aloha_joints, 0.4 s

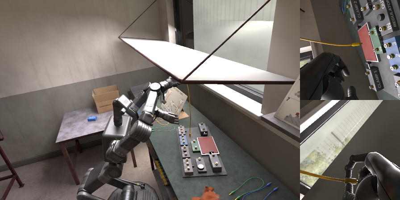R joints 147 22 -87 86 53 -46 -27, 572 3 597, 97 -16 18, 17 99 0, 0, tips 17 34 107, 27 55 108, 7 45 63, -10 44 56, -22 43 51. L joints 140 30 -104 127 63 -84 31, 486 111 220, 56 59 -58, -68 73 9, 13, tips 17 -27 107, 17 -67 108, 6 -43 74, -10 -40 66, -21 -39 60. Torso joints 178. Base. Camera 424 -1158 1025, -9 90 -42, 99 3 -13
[2.447, 0.532, -1.818, 2.215, 1.102, -1.462, 0.538, 0.14, 0.017, -0.027, 0.107, 0.017, -0.067, 0.108, 0.006, -0.043, 0.074, -0.010, -0.040, 0.066, -0.021, -0.039, 0.060, 2.563, 0.391, -1.518, 1.505, 0.931, -0.802, -0.477, 0.00, 0.017, 0.034, 0.107, 0.027, 0.055, 0.108, 0.007, 0.045, 0.063, -0.010, 0.044, 0.056, -0.022, 0.043, 0.051, 0.178, 0.000, 0.000, 0.000]

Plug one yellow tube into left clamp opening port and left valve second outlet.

[2.335, 0.352, -1.854, 2.195, 0.799, -1.290, 0.559, 0.14, 0.017, -0.027, 0.107, 0.017, -0.067, 0.108, 0.006, -0.043, 0.075, -0.010, -0.040, 0.066, -0.021, -0.039, 0.060, 2.569, 0.414, -1.515, 1.524, 0.946, -0.804, -0.489, 0.00, 0.020, 0.045, 0.101, 0.022, 0.044, 0.100, 0.007, 0.045, 0.062, -0.010, 0.043, 0.055, -0.022, 0.042, 0.051, 0.178, 0.000, 0.000, 0.000]
